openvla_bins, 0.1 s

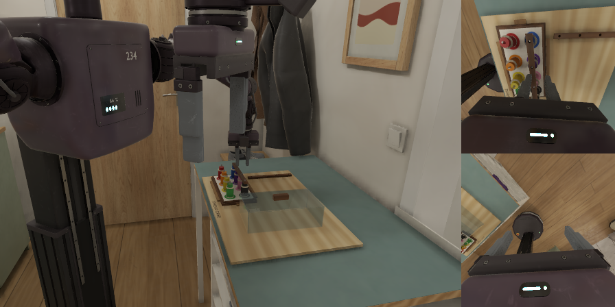R -15 -22 383, -1 94 34, -40 31 -87, 110. L 45 33 1214, -1 94 34, 100 -1 7, 27. Base. Camera 559, 1 -94 -34

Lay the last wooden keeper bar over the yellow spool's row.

128 128 128 128 128 128 255 133 129 133 128 141 133 62 128 128 128
